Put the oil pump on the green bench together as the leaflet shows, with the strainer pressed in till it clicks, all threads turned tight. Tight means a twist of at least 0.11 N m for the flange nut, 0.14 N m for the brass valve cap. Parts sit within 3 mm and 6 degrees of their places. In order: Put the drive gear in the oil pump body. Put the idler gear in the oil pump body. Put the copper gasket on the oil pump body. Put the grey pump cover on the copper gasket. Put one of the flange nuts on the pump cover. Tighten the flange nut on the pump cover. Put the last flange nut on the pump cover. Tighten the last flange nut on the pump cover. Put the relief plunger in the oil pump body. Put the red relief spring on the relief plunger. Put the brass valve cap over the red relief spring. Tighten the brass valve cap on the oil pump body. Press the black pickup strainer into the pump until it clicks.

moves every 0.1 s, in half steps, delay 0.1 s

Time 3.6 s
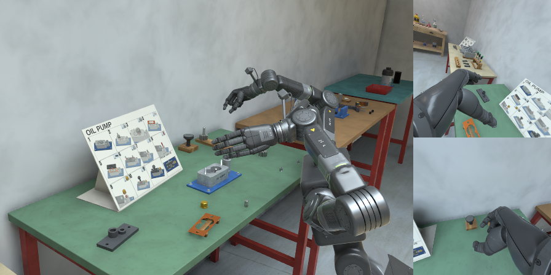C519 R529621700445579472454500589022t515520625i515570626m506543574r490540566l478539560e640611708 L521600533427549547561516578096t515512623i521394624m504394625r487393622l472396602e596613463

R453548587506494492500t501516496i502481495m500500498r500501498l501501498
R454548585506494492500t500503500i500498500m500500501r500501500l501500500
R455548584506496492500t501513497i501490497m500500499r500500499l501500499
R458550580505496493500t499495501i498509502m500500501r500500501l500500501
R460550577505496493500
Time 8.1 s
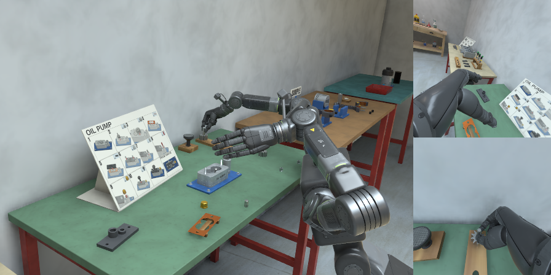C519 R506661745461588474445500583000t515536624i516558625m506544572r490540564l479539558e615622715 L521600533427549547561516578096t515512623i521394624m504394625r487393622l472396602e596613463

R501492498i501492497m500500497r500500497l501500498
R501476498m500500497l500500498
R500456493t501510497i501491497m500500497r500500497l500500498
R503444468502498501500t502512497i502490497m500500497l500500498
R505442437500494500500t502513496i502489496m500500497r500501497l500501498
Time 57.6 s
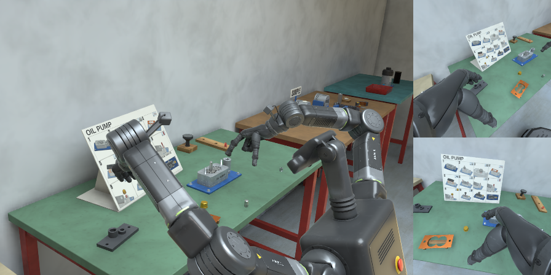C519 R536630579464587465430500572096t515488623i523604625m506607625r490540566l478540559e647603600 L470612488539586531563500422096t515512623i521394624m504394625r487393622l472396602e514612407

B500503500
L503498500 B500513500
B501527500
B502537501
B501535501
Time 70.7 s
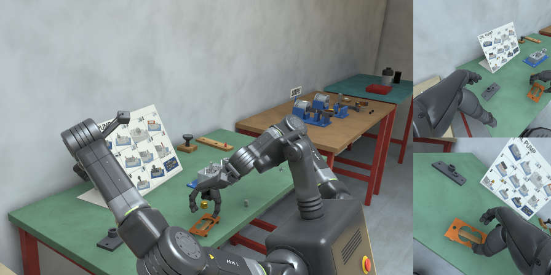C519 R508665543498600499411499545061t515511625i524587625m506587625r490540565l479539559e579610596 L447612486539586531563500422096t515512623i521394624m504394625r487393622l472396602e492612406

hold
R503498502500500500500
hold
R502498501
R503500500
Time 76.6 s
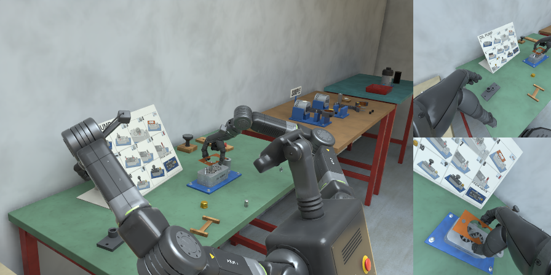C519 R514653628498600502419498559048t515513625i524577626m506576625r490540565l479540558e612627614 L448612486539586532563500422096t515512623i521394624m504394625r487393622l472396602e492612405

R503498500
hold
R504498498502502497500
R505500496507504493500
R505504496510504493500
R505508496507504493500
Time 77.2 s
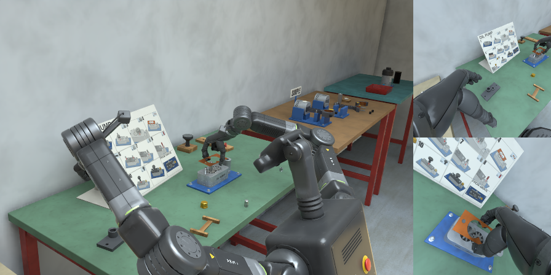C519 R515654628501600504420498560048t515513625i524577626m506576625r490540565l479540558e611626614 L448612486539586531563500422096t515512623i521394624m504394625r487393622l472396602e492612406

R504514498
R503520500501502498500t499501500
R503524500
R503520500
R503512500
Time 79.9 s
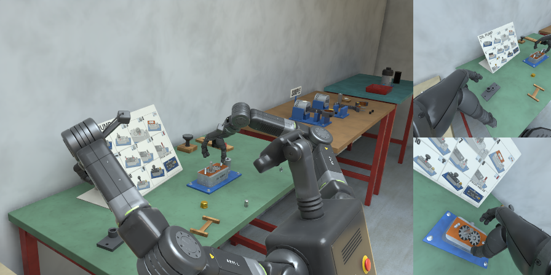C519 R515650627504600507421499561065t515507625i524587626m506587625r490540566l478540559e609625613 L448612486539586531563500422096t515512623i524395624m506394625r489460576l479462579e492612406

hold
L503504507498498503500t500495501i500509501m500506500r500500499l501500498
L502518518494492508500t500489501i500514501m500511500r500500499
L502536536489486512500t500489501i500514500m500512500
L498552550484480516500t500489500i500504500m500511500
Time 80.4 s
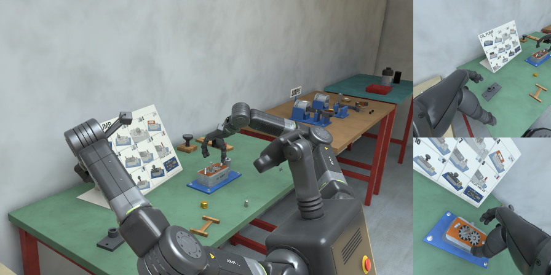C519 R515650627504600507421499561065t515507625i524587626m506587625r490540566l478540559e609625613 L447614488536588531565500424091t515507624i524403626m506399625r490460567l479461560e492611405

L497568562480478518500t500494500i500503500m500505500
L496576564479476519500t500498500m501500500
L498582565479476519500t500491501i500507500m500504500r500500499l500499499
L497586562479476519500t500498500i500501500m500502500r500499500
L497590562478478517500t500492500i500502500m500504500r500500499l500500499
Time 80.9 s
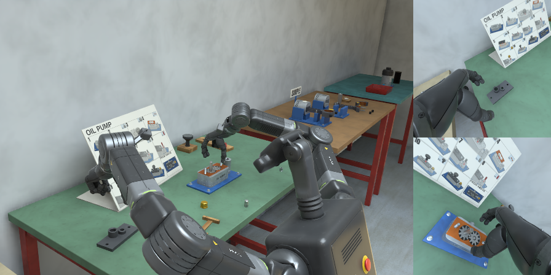C519 R515650627504600507421499561065t515507625i524587626m506587625r490540566l478540559e609625613 L445632503517597520578499438071t515496624i524412625m506408625r490460566l479461560e494605411

L497588559480480515500t500503500i500497500m501500500r500500501l500500501e483478572
L497586556484482513500t500503500m500499500e469498571
L495580548486484510500m500499500e462512567
L497568539489486509500e465516559
L499550529493490507500e470520545
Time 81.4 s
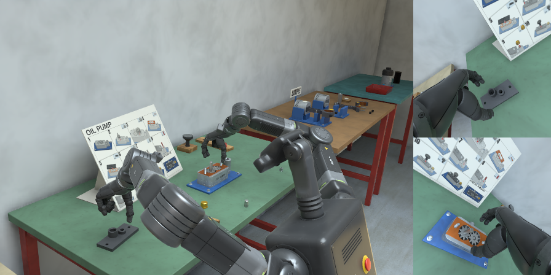C519 R515650628504600507421499561065t515507625i524587626m506587625r490540566l478540559e609624613 L443656517503600504588499452069t515495625i524411625m506411625r490460566l479461560e489601428

L501530516495494504500e479518527
L501512506
hold
hold
hold
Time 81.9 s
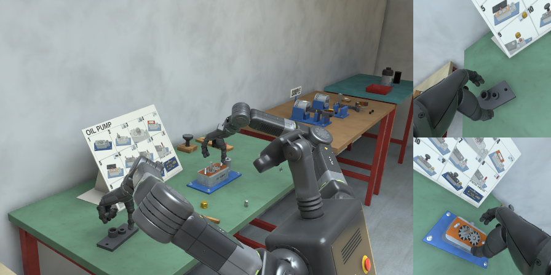C519 R515650628504600507421499561065t515507625i524587626m506587625r490540566l478540559e609624613 L443663522500600500590500457070t515495625i524411625m506411625r490460567l479461560e485604434

hold
hold
L500498497
hold
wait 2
L501512498e488516499
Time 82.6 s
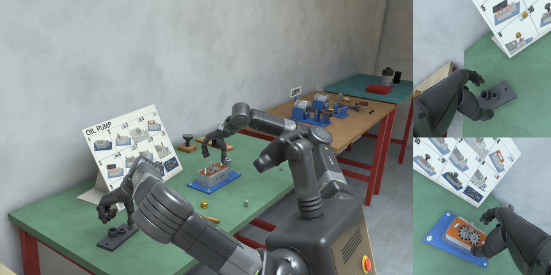C519 R515650628504600507421499561065t515507625i524587626m506587625r490540566l478540559e609625613 L443663521500600500590500457070t515495625i524411625m506411625r490460567l479461560e485604434

Re498496499 L501528498e478530497
L500536497e473536496
L500532497e476534495
L504530498e481526499
L503526500
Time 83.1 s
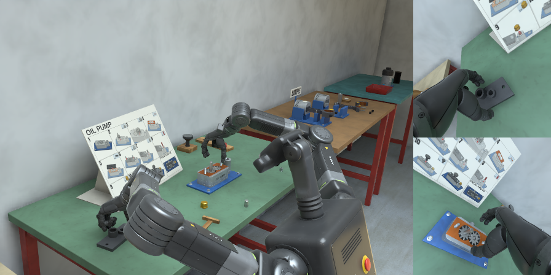C519 R515650627504600507421499561065t515507625i524587626m506587625r490540566l478540559e609624613 L442671521500600500590500457070t515495625i524411625m506411625r490460567l479461560e480610433

L501514498
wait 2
Lt500498500i500503500m500503500
Lt500496500i500505500m500505500
hold
Lt500496500i500505500m500505500
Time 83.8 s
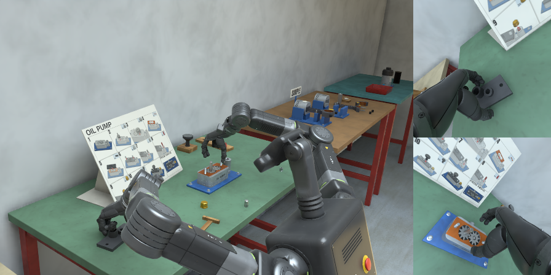C519 R515650628504600507421499561065t515507625i524587626m506587625r490540566l478540559e609624613 L442674521500600500590500457066t515494625i524413625m506412625r490460567l479461560e479612433

Lt500496500i500505500m500505500
Li500505500m500505500
Lt500496500i500505500m500505500
Lt500496500i500501500m500505500
Lm500505500
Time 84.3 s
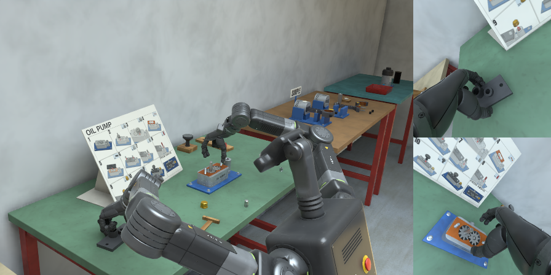C519 R515650628504600507421499561065t515507625i524587626m506587625r490540566l478540559e609624613 L442674521500600500590500457055t515489625i524419625m506419625r490460567l479461560e479612433

Li500502500m500501500r500500499l500500499
Lt500489499i499507499m500505499r500500497l500500498
Lt501480497i499511499m500509498l501500497
L503496500502502501500t501479497i499512499m500510498r500500497
L504482498502506501500t501478496i499513498m500512497r500500497l501499497
L510464497500510500500r500500497
L516458494500520500500r500500497l500500498
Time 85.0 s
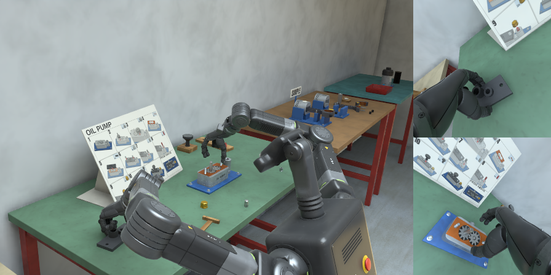C519 R515650628504600507421499561065t515507625i524587626m506587625r490540566l478540559e609624613 L443673521500600500589500455051t515487624i524421626m507421625r490460563l479460557e479612432

L525464493502532501500t502477496m499511498r500500497l500500498
L529476491502538501500
L527480493500538500500r500499497l500499498
L529486494500538500500
L529486494500538500500l500499498
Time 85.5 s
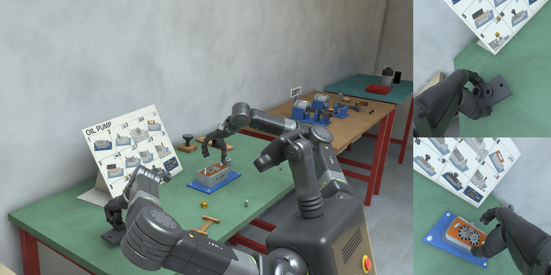C519 R515650627504600507421499561065t515507625i524587626m506587625r490540566l478540559e609624613 L448667520500600500575500433050t515487625i524421625m506421625r490460559l479460553e480613424

L529488491501538498500
L529488491501538498500r500499499l500499498
L529492491500538500500
L530492492500538500500
L530494492500538500500r499499499
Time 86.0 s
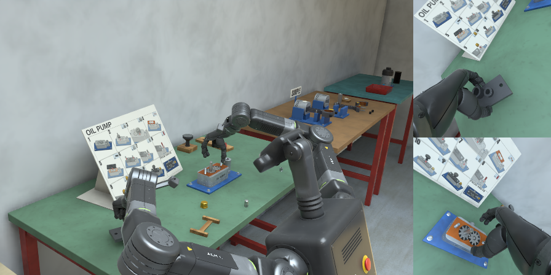C519 R515650627504600507421499561065t515507625i524587626m506587625r490540566l478540559e609624613 L455665518500600500547500412050t515487625i524421625m506421625r490458557l478458551e480618418

L529494491500538500500
L529494491500538500500
L529492491501538498500
L530494492501538498500
L530496492500538500500e490522500
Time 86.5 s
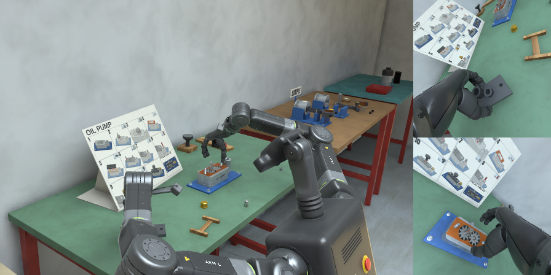C519 R515650627504600507421499561065t515507625i524587626m506587625r490540566l478540559e609624613 L463665516500600500515500401050t515487625i524421625m506421625r490458556l478458550e479623415

L533498492500538500500
L533498492500538500500
L533498492500536500500
L534502490500536500500
L534504490500534500500
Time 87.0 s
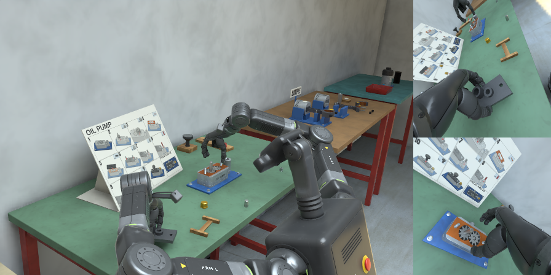C519 R515650627504600507421499561065t515507625i524587626m506587625r490540566l478540559e609624613 L470665514500600500481500402050t515487625i524421625m506421625r490458556l478458550e477627415

L530504492498532499500
L525502493498526499500
L518500496500516500500
L511498498500508500500
hold
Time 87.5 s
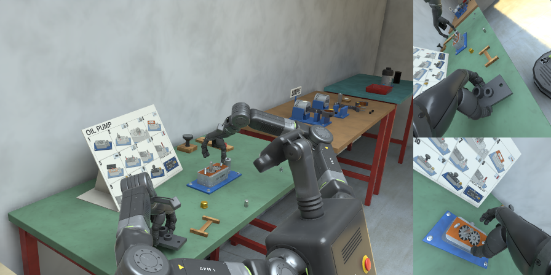C519 R515650628504600507421499561065t515507625i524587626m506587625r490540566l478540559e609624613 L477668512500600500457500410050t515487625i524421625m506421625r490458556l478458550e476629416

hold
L501494498
L502496497
L504500498502500504500
L507504497504500505500
L505510496504498505500
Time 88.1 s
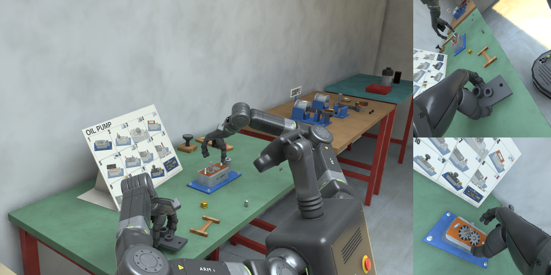C519 R515650627504600507421499561065t515507625i524587626m506587625r490540566l478540559e609624613 L478668512499600500456500410050t515487625i524421625m506421625r490458556l478458550e476629415

L502514497
L501516498
L503514500
L503508500
hold
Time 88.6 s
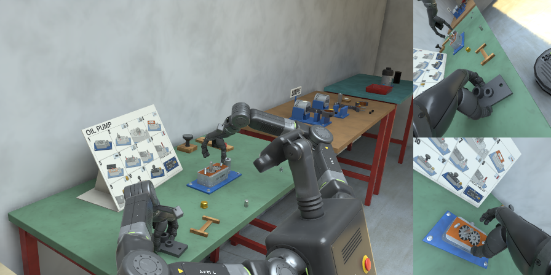C519 R515650627504600507421499561065t515507625i524587626m506587625r490540566l478540559e609624613 L478673512497600502456500410050t515487625i524421625m506421625r490458556l478458550e476631414

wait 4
L503494500
hold
hold
L503496500t500488499i500506500m500506499
Lt499500500i500501500m500501500
Lt500501500i500499500m500499500
L503494500t500501500i500498500m500498500
L501474498t500501500i500498500m500498500
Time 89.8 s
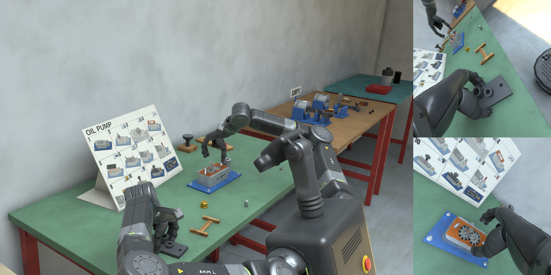C519 R515650627504600507421499561065t515507625i524587626m506587625r490540566l478540559e609624613 L478673512497600502456501410053t515489625i524420626m506420626r490458556l478458550e476631414

L501452498t500502500i500497500m500497500
L501438498t500507500i500492500m500492500r500500503l500502503
L503442500i500492500m500492500r500501504
L501462498r500502507l501502506
Lt500501500l501500504
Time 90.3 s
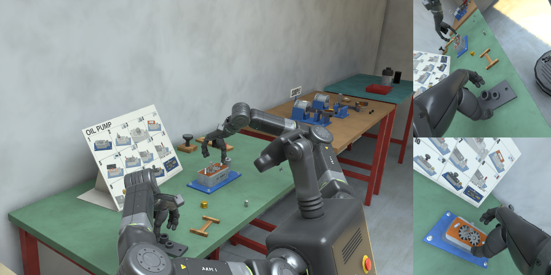C519 R515650627504600507421499561065t515507625i524587626m506587625r490540566l478540559e609624613 L478663512497600502456501410067t515495625i524413626m506413626r490458558l478460553e477627415

Lr500500504l501500502
Lr500500502l500500502
R501496498500498500500t500498500i500502500m500503500 L501496498r500500502
R498496489495494504500 L499488494500492497500r500500502
R496494478488490506500 L495476489499484494500r500500502l500500501
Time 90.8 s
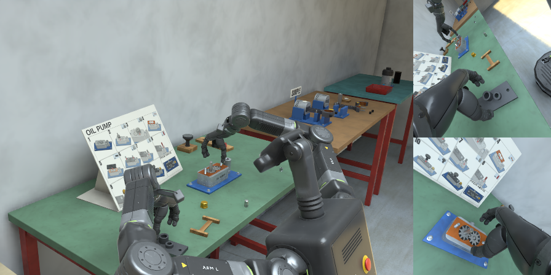C519 R515650627504600507421499561066t515506625i524588626m506587625r490540566l478540559e609624613 L478661512497600502456500410070t515496625i524411626m506411626r490460564l478460558e477627415

R493494465481482509500 L491464479497474490500l501500501e508500486
R488492455476478510500 L489456475498468489500
R486494451473476510500 L487452474498464489500
R483490448474474513500 L485450472499464487500l500501501
R486494448475474511500e495510504 L488454472499464487500
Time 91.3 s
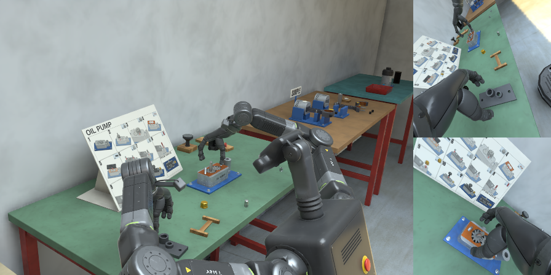C519 R512649618497599490412502548069t515505625i524589626m506589625r490540566l478540559e610627614 L476652507505600501479502402070t515496625i524411626m506411626r490460566l479460559e480626411

R483496444476472510500e492514504 L486456471499464487500
R481494440476470510500e482516504 L486456471501464488500
R480498439477470508500e478518504 L486458471502464487500
R479498436478468507500 L488456472502464487500
R479500433481468506500 L488458472502464487500
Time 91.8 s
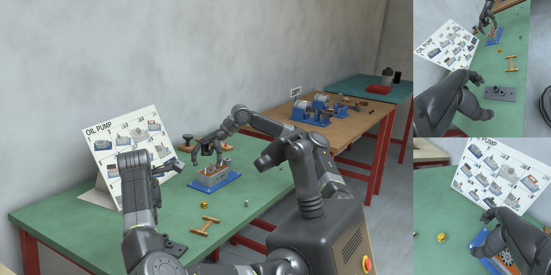C519 R507648602494594468403502523069t515505625i524589626m506589625r490540566l478540559e607631615 L472641500517598505512503401070t515496625i524411626m506411626r490460566l478461560e484625404

R477502429484466506500 L486458471504464488500
R476502424488464503500 L486460471504464488500
R474504420490464500500 L489460470504464488500
R474506420493462500500e439502486 L489462470505464489500
R474506420494462501500e434502482 L488462469505464489500
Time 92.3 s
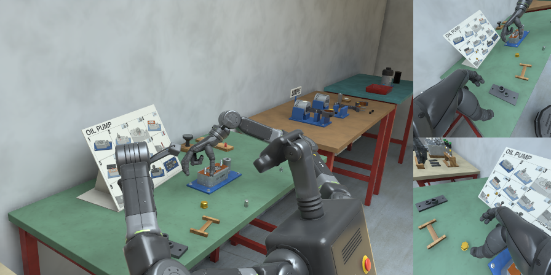C519 R501649583504589455400500492069t515505625i524589626m506589625r490540566l478540559e595635614 L469631493525596515544503410070t515496625i524411626m506411626r490460566l478461560e488625399

R472506419497462500500 L488462469505464489500
R472508419498462499500 L488462469505464489500
R473506417500462500500 L489462467507464490500
R474508415500462503500e426504462 L490462466507464490500
R474510415502464504500e428502456 L490462466509464491500e507504490
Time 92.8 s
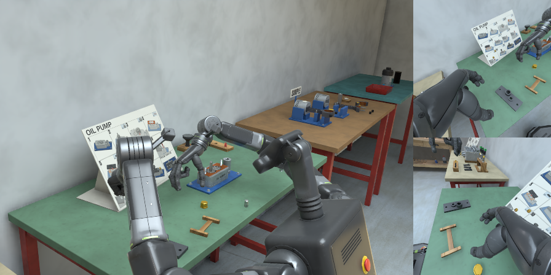C519 R493651562520588457409500458069t515505625i524589626m506589625r490540566l478540559e577636608 L465621485527592529571502429070t515496625i524411626m506411626r490460566l478461560e491625395

R474510415505464506500e430500453 L489466467509466491500
R474514415507464510500e430502450 L489472470507470493500
R476512417510468514500e443496452 L493476478506476495500
R479514419513470516500 L499480484504484498500
R482514421516470519500 L500488493501492498500
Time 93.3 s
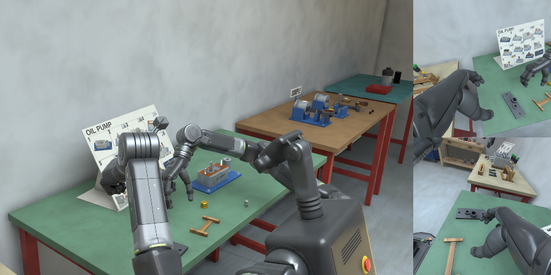C519 R486655540526592470427498431069t515505625i524589626m506589625r490540566l478540559e560636596 L461613478523587543588500452070t515496625i524411626m506411626r490460566l478461560e493626392

R482516426517472522500
R482516428517476524500
R484516432517478524500
R487514439517480524500e477488464
R489514446515482523500
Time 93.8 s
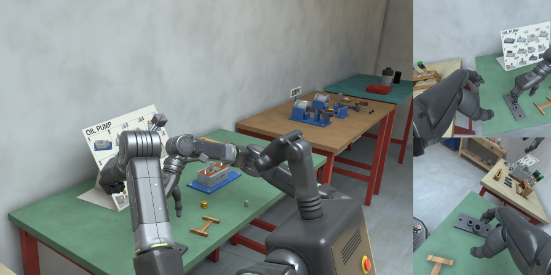C519 R480660521513599489447498415069t515505625i524589626m506589625r490540566l478540559e550635585 L461612477523587545590499455070t515496625i524411626m506411626r490460566l478461560e494626392

R495510459512486518500
R496508470509490511500
hold
R501498496500500503500
hold
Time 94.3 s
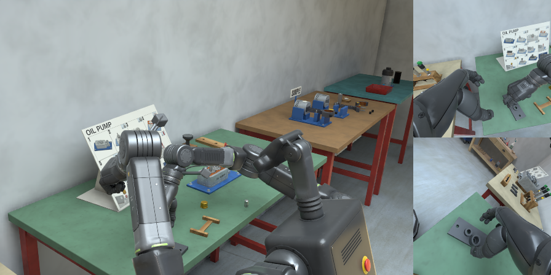C519 R478663512501600500457501410069t515505625i524589626m506589625r490540566l478540559e546633579 L461612477523587545589500455070t515496625i524411626m506411626r490460566l478461560e494626392

hold
R504498501
hold
R504508501
R506522499
R506532499
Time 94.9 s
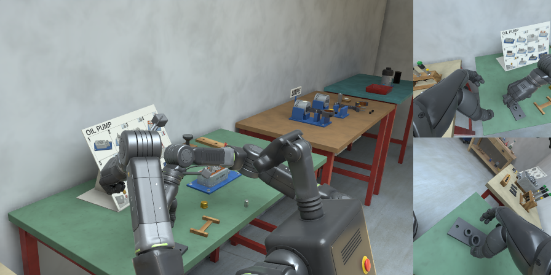C519 R478664512500600500456500410069t515505625i524589626m506590625r490540566l478540559e547633580 L461612477523587545589500455070t515496625i524411626m506411626r490460566l478461560e494626392

R504534501
R504534501
R504530501e499512504
R504520501
R503508500
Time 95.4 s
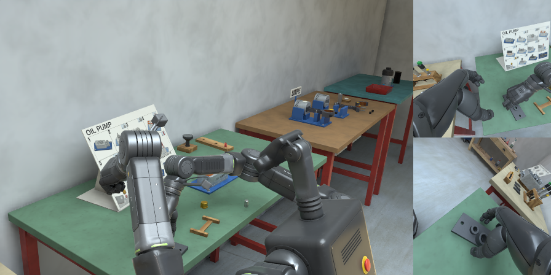C519 R478673512500600500456500410069t515505625i524589626m506589625r490540566l478540559e547638582 L461612477523587545589500455070t515496625i524411626m506411626r490460566l478461560e494626392

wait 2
L503498500
Rt500504500i500496500m500495500
R502498501500498500500
Ri500496500
Rt500503500i500496500m500495500
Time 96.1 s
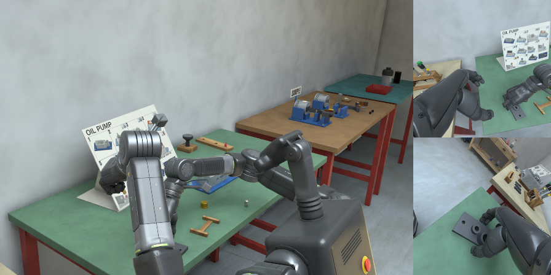C519 R478674512500600500457500410064t515507625i524586626m506586625r490540566l478540559e547638582 L461612476523587545589500455070t515496625i524411626m506411626r490460566l478461560e494626392

R504498501t500503500i500495500m500495500
Rt500503500m500495500
Rt500504500i500495500m501500500
Rt500504500i500501500
R503500502500502500500t500504500i500501500m500501500
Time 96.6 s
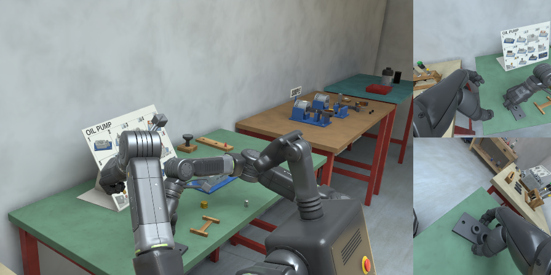C519 R478674512500600500457500410055t515511625i524581626m506582625r490540566l478540559e547638582 L461612476523587545589500455070t515496625i524411626m506411626r490460566l478461560e494626392

Rt500504500
Rt500504500
Rt500504500
Rt500504500
R503488502500502500500t500503500i500498500m500498500
R506468512500506500500t501511498i500494499m500494499r500501498l500500498
R513454534500514500500t501519497i499490499m500489498r500500497
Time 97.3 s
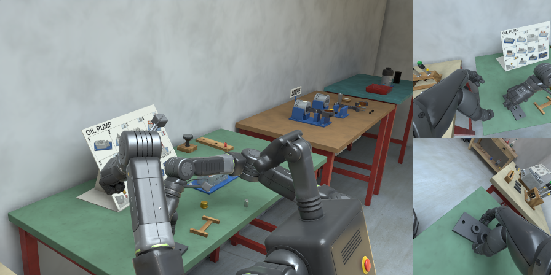C519 R478673512500600500455500410053t515515625i524583626m506583625r490540566l478540559e547638582 L461612477523587545589499455070t515496625i524411626m506411626r490460566l478461560e494626392

R521456560500526500500t501520496i499489499m500489498r500500497l501500497
R527460576499536502500t501517496i499489499m500490498r500500497l501501498e556466552
R530464585500540500500t501511497i500491499m500489498r500500497l501501498e563462552
R530464585500540500500t500508498i500492499m500491499r500500497l500500498
R530470583500538500500t500506499i500493499m500493499r500500497l500500498
